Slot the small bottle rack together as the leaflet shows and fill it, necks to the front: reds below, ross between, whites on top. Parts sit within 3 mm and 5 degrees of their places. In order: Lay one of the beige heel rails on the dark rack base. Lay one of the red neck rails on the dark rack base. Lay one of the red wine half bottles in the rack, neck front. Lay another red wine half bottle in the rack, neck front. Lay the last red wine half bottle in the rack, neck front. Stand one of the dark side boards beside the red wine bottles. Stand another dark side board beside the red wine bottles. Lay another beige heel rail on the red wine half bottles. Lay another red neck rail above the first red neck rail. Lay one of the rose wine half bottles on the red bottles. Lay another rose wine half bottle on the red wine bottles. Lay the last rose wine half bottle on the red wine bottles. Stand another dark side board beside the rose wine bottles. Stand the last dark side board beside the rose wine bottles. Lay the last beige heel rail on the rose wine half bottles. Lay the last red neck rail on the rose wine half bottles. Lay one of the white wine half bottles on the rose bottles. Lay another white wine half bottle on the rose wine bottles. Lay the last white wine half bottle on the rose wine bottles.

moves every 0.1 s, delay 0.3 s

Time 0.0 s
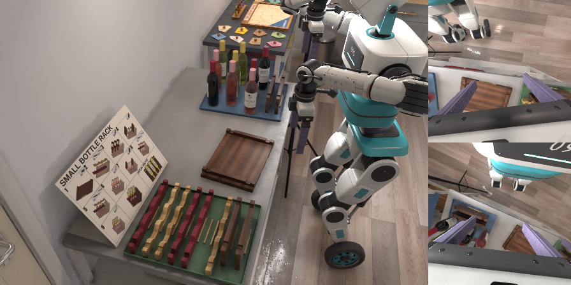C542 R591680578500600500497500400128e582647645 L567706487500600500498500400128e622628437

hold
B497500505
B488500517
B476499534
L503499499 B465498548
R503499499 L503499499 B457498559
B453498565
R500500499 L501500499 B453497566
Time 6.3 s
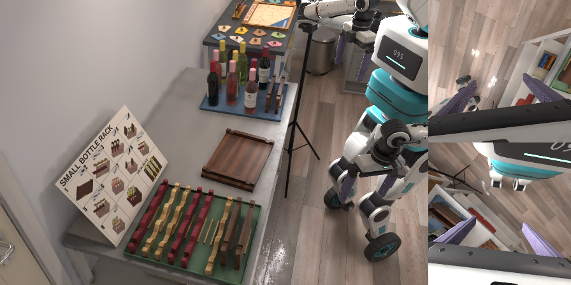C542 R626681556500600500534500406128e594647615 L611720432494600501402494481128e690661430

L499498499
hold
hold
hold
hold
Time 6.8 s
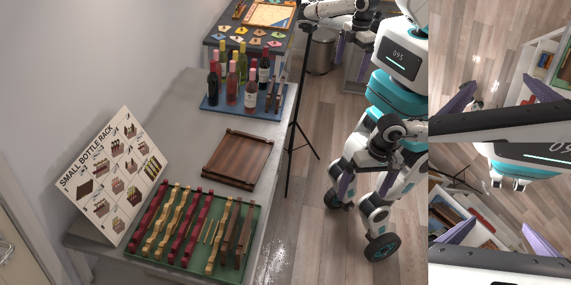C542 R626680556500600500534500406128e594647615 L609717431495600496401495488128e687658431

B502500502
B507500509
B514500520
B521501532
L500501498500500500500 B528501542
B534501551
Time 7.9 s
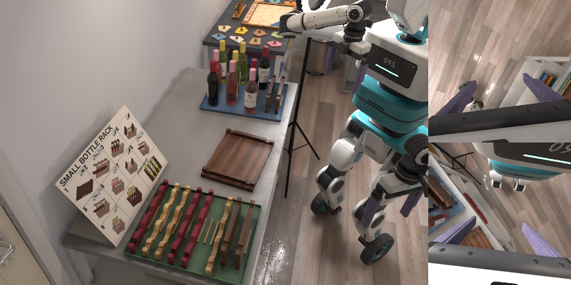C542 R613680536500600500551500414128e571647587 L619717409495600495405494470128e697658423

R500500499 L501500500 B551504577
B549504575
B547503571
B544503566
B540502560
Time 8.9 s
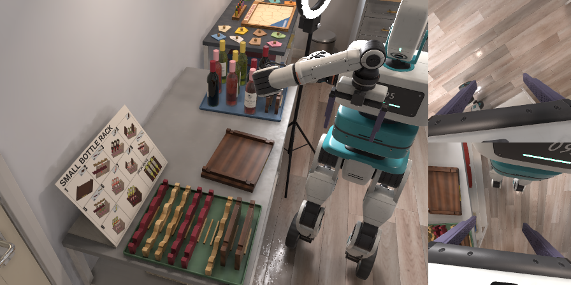C542 R600680462500600500588500453128e537647488 L672717358498600494435494424128e729658411

R499500502 L499499500 B505500498
B512500483
B525499467
L497502498 B538498452
B546498441
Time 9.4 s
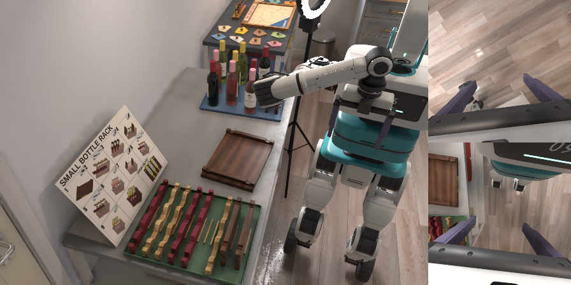C542 R600680455500600500590500457128e536647473 L677717354498600494438494421128e733658410

R498500500 B550497435
B551497434
B549497437
B543498444
B534498455
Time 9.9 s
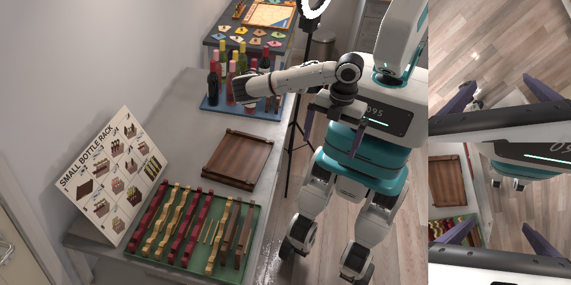C542 R577680446500600500580500439128e520647477 L630717331497600494424494436128e701658378

B522499470
B510500486
R503499500 L503499500 B501500494
B499500491
B499500482
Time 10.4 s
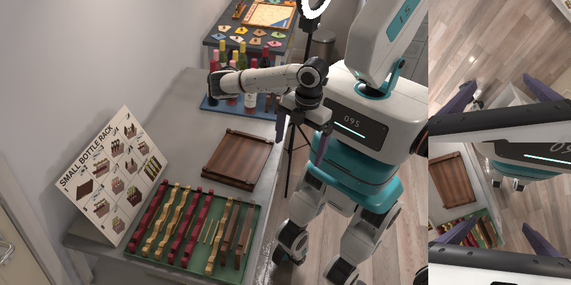C542 R556681443500600500568500427128e504647484 L589717320497600495414495450128e662658352

R498501500 B500500472
B501500463
R500500501 L499500501 B501500456
B500500449
B500500442
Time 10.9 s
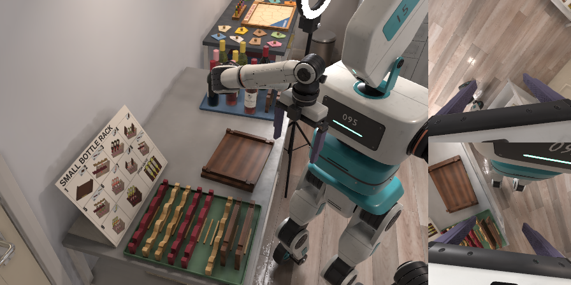C542 R554680448500600500563500422128e505647491 L579717323496600495410494456128e655658350

R500500501 B500500436
L499499500 B500500431
B500500427
B500500424
B500500422
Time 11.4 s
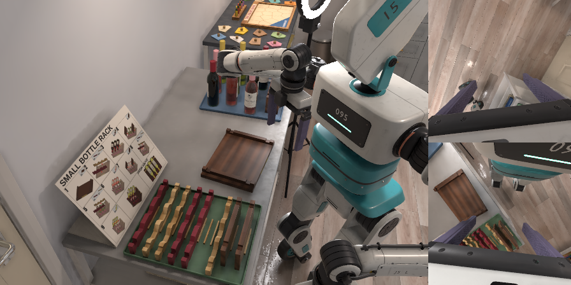C542 R549680461500600500547500412128e509647515 L550717335495600496404494474128e627658346

B500500421
B500500420
B500500420
B500500421
B500500424
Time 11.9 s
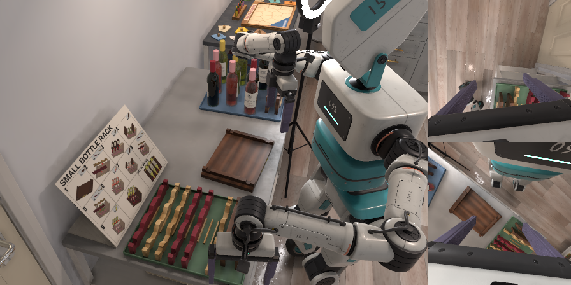C542 R547680486500600500516500401128e524647547 L506717366494600497400495506128e587658350

B500500428
B500500432
B500500437
B500500443
B500500449
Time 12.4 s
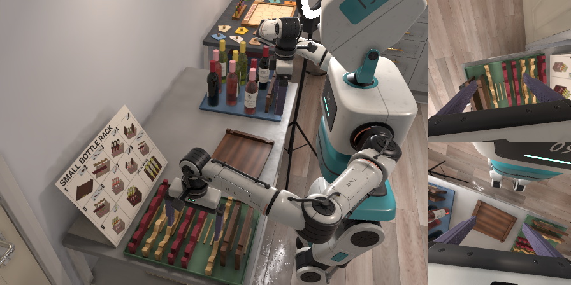C542 R552680508500600500487500401128e548647573 L478717405494600499406495535128e550658367

B500500456
L501500499 B500500464
B500500473
B500500481
L500500499 B500500489
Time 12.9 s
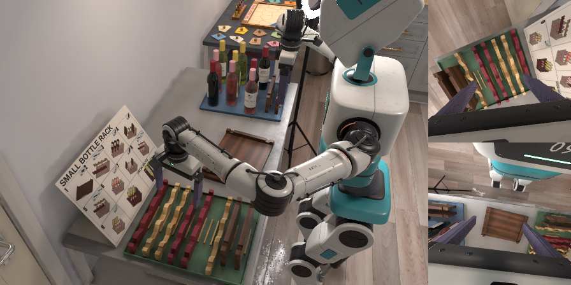C542 R559680522500600500467500405128e569647587 L466717435494600500415495553128e528658385

R499500499
L500501499
hold
L500500500
hold
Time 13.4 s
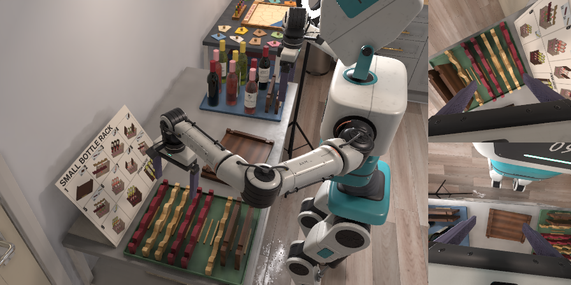C542 R561680525500600500463500407128e576647590 L464717443494600501418494557128e522658391

hold
hold
R495501507502502500460e504495503 L500506502500497499460
R489502516505505501460e509489506 L499514504500493498460
R480503528509510501460e513484508 L498524508500488498460
R473504538512513502500e514480506 L498532510500484497460
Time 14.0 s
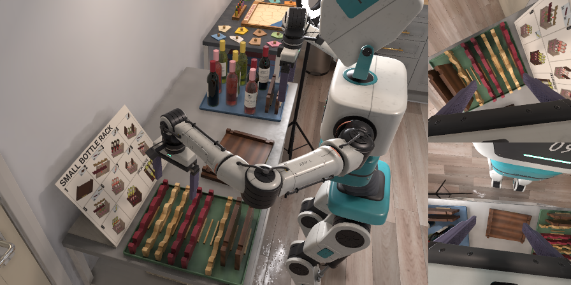C542 R560681525500600500462500407128e576647590 L464717442494600501418494556128e522658390

R470504544514514503465e515477505 L498536510500485497460
R469504546515515505500e516474502 L499535508500488498460
R468504546515515506500e515472498 L499530505500492499466
R467504546515515507500e513472494 L499524502500496499500
R467504547515514507500e509473489 L500516500
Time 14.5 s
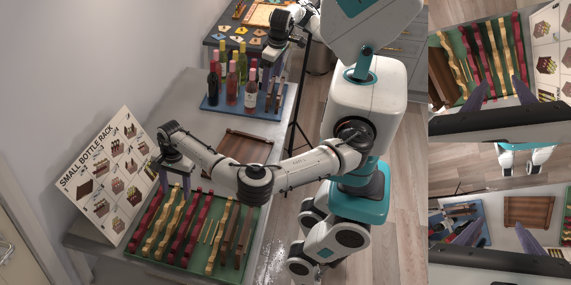C542 R547683544499598521443517419088e582638593 L463733447499600500406499535056e519662396

R468503546515514508500e506475485 L500511500
R468503545515513509500e503476482
R467503546515513510500e498484482 L500501500
R467502546515512511500e491497487
R467503545514511512500e487506490
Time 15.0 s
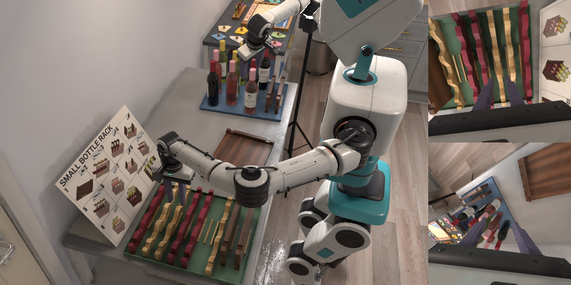C542 R530685570498588548421528446072e588624588 L463743448500600500404501529033e518667398

R467503545514511512500e484511492 L500500500
R467503545515511513500e482517494
R467503545515510513500
R467504544515509513500
R468504541514508514500
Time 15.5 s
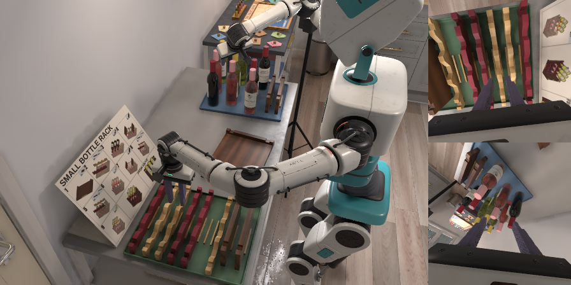C542 R513686595497571570406522473072e582623581 L463743448500600500404500530033e518667398

R471506537513506513500e482529496
R479514526510504510500e486529500
R487522515506502506500
R493520506503500503500
R497514501e498511503
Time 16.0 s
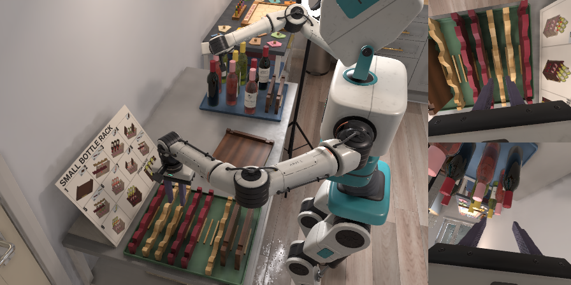C542 R497689618496550586400504493072e572635577 L463743448500600500404500530033e518667398

R499507499
hold
R500501500
hold
L500501500
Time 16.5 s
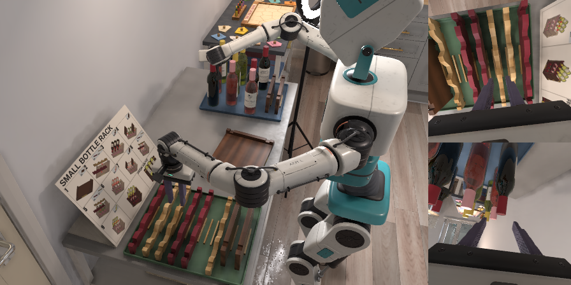C542 R495696621495547588400500494072e568644578 L463743448500600500404500530033e518667398

L500506500
L500512500
L500519501
L500524501
L500524500501500500500
L500520500
L500514500
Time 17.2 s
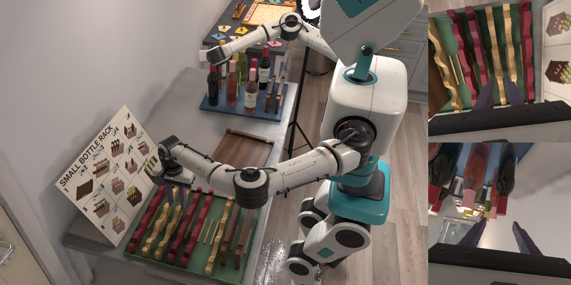C542 R495696621495547588400500494072e568644578 L463748448500600499404500530033e518669399

L500509500
hold
hold
L500500500500500500467
hold
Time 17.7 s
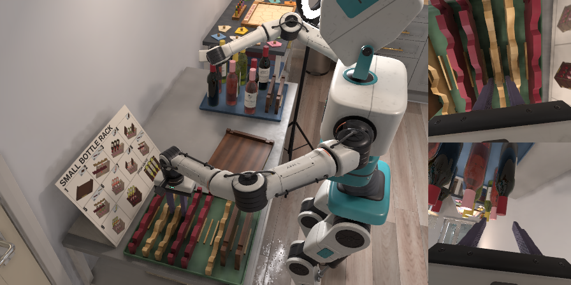C542 R495696621495547588400500494072e568644578 L463758448500600500404500530033e518673400

hold
hold
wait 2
L500499500
L500496500
L500492500
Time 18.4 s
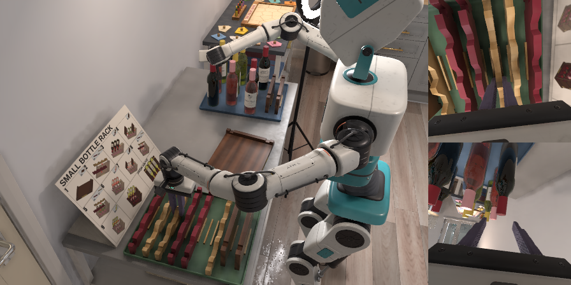C542 R495696621495547588400500494072e568644578 L463758448500600500404500530015e518673400

L500488500
L500487500
L500492500
hold
hold
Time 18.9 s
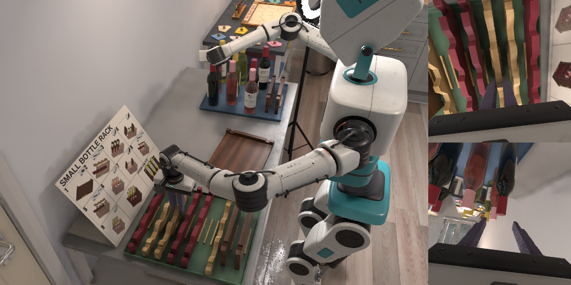C542 R495696621495547588400500494072e568644578 L463755448500600501404500530015e518672399

L500491502
L502483506
L506477520500501500500e497488506
L510475536e493487516
L512474544499502500500e491489523
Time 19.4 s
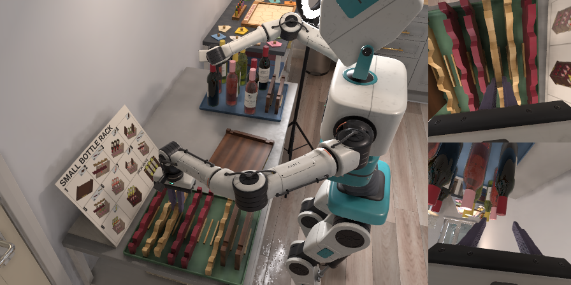C542 R494696621495547588400500494072e568644578 L463752448500600500404500530015e518671399

L514476546500502500500e491491525
L516479547500502499500e492492528
L517483548500502499500e493493530
L520489549500502500500e494495531
L522494549500502500500e496496531
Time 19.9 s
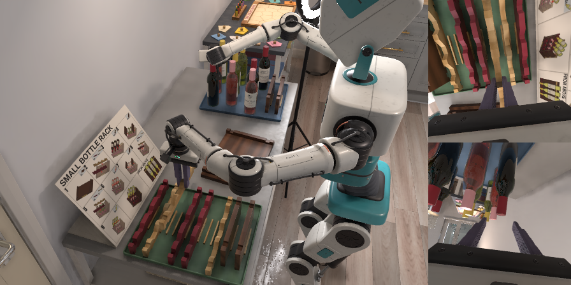C542 R495696621495547588400500494072e568644578 L469739467500600500405500532015e515665408

L524499549501502500500e497498532
L526503548501502500500
L527507547500502500500
L527509546
L528511545500501500500
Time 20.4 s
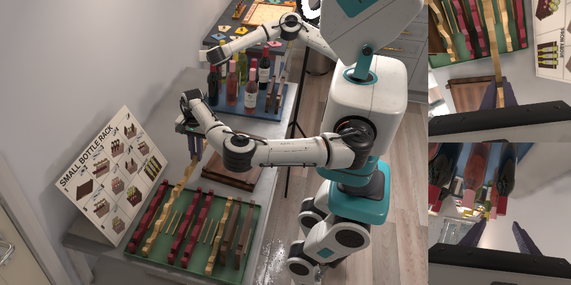C542 R495696621495547588400500494072e568644578 L480733494501600500406500535015e512663426

L528512544501502500500e505504537
L527513543
L525512541
L521513534500501500500
L515513524
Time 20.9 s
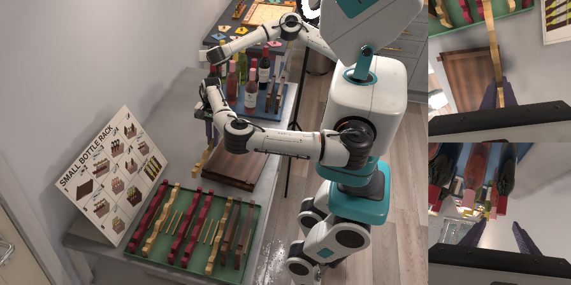C542 R495696621495547588400500494072e568644578 L496739519501600500408501538015e513666446

L508513513
L503511505
L501507501
hold
hold
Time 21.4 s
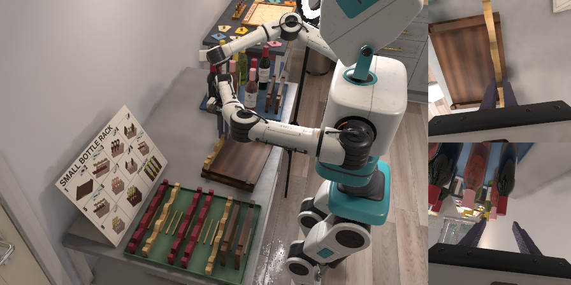C542 R495696621495547588400500494072e568644578 L506746535501600500408501539015e518670462

hold
L500501499500501501500
L500504499
L500506500
L500508500
L500509500
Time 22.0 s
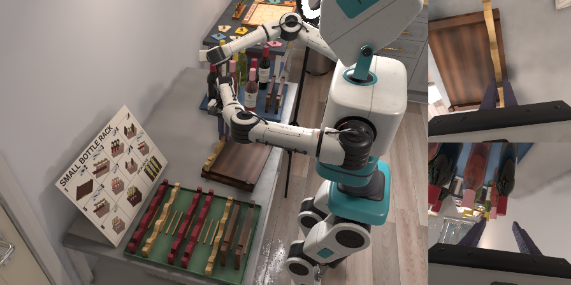C542 R495696621495547588400500494072e568644578 L506748535500600500408500540015e519671462

L500509500
L500508500
L500507500
L500505500
hold
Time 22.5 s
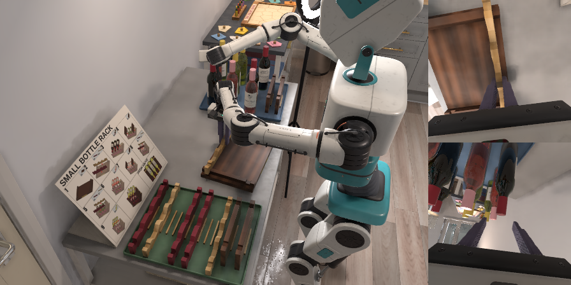C542 R495696621495547588400500494072e568644578 L506753535500600500408500540015e519674462

hold
L500502500500500500515
hold
hold
hold
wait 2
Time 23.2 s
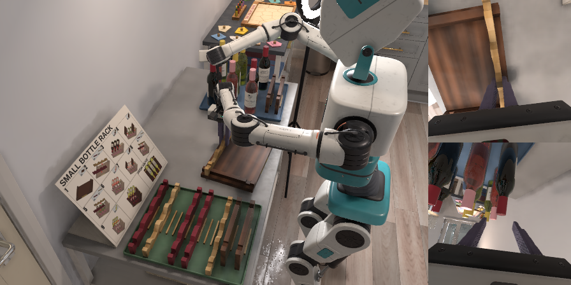C542 R495696621495547588400500494072e568644578 L506754535500600500408500540015e519675462

hold
hold
L500494500
L500487498e498491498
L498482492e495487491
L495479483500499500503e491486481
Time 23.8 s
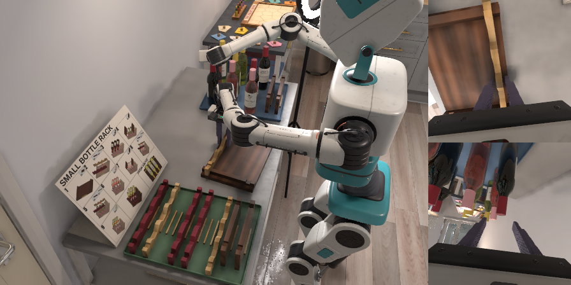C542 R495696621495547588400500494072e568644578 L506754535500600500408500540030e519675462

L493479468e487487467
L490479456e486486456
L489480451500499500500
L490482449500498499500
L489482449
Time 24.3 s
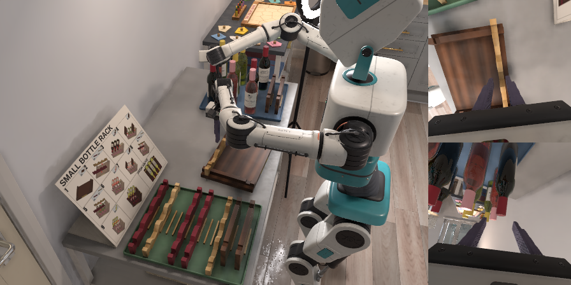C542 R494696621495547588400500494072e569644578 L504744525499600500408499539033e515669453

L488485449499499499500
L488489448499498500500e503493455
L489493447499498500500e507493453
L489498447e510497454
L488502447499499499500e512501458
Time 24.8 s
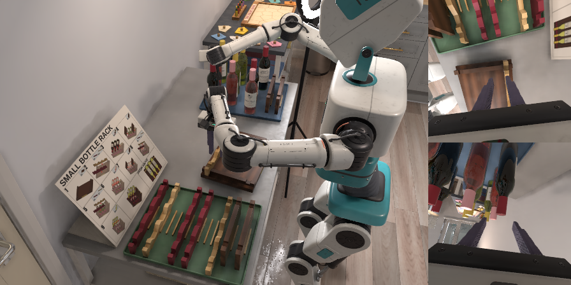C542 R495696621495547588400500494072e569644578 L497734497500600501407499537033e512663425

L487504447499498499500
L488507447499498499500
L488509448499498500500
L488510448500498500500
L488512450500498500500
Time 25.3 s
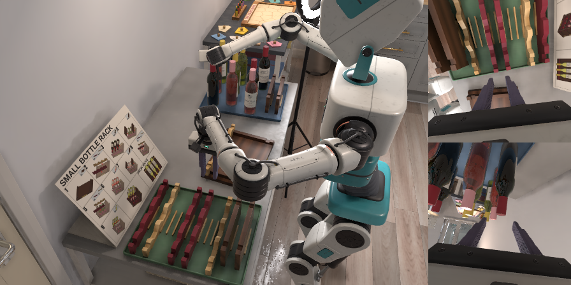C542 R495696621495547588400500494072e568644578 L490734467500600501406500534033e517662400

L489512453499498500500e518503475
L490511461e515501481
L492510469499499500500e511500486
L495507478
L497504486500499500500
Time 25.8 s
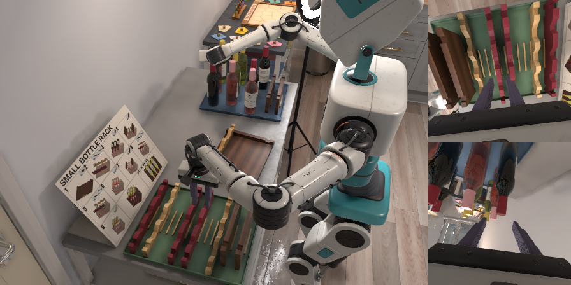C542 R495696621495547588400500494072e568644578 L484740440500600501405500531033e528665381

L498502494
hold
hold
hold
L501509500
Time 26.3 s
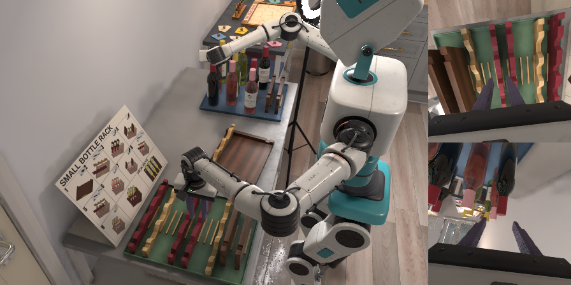C542 R495696621495547588400500494072e568644578 L482743432500600501404500529033e532666377

L500519500
L500526500
L500528500
L500523500
L500515500
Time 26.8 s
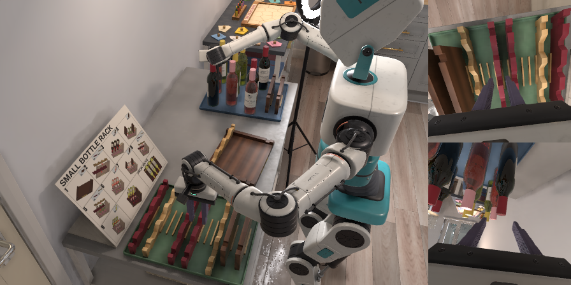C542 R495696621495547588400500494072e568644578 L482747432500600500404500529033e532667377

L500507500
hold
hold
L500500500500500500467
hold
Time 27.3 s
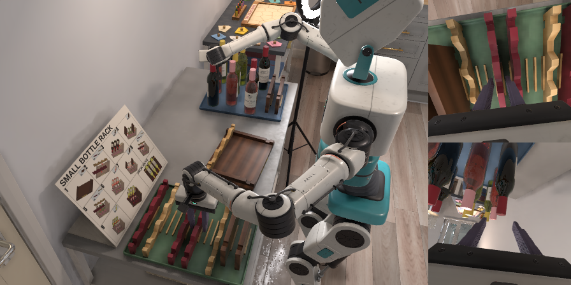C542 R495696621495547588400500494072e568644578 L482758432500600500404500529033e531670379

hold
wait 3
L500499500
L500496500
L500492500
L500488500
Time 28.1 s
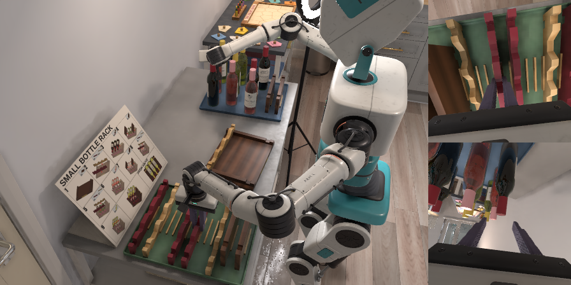C542 R495696621495547588400500494072e568644578 L482758432500600500404500529016e531670379

L500487501
L500491501
L500497500
hold
hold
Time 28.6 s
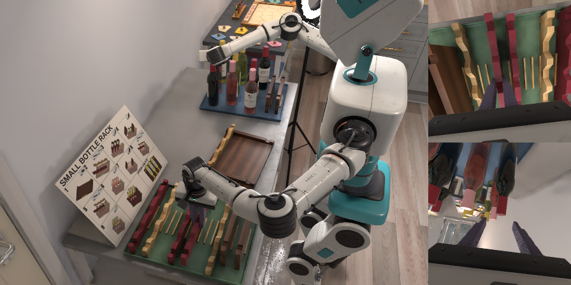C542 R495696621495547588400500494072e568644578 L482753432500600500404500529016e531669378

R501507500 L501492502
R501517501500501500500 L504484507
R501530502e497520503 L512483521500501500500
R500539501e495529504 L519487535e489494510
R500546501 L524490543499502500500e486495517
R500548500 L526490546500502500500e484497521
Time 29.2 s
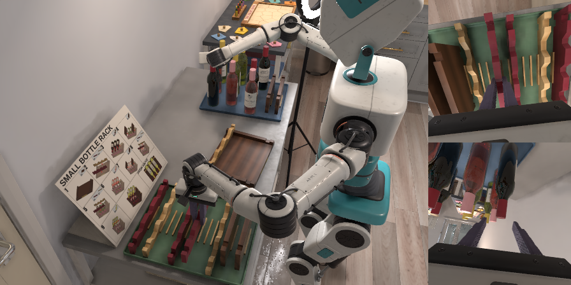C542 R495700621495547588400500494072e568646578 L482749433500600500404500529016e531668378

R500546499 L526491546501502499500e483497524
R499542499 L527491546501502499500
R500534500e499529498 L528492546
R500527500 L530493545500502500500
R500519500 L532494543
